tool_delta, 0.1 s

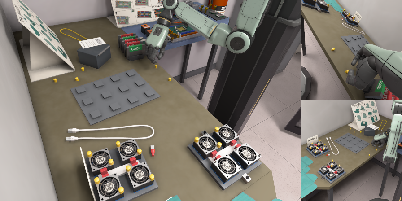R 59 555 867, -1 100 -1, -53 -1 -85, 8, tips 22 37 128, 24 75 130, 8 52 89, -14 48 80. Base. Camera 594, 4 69 73, 100 -5 0

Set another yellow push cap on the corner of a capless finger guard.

R499499510502500499501t500500500m500500500r500500500 B500500500
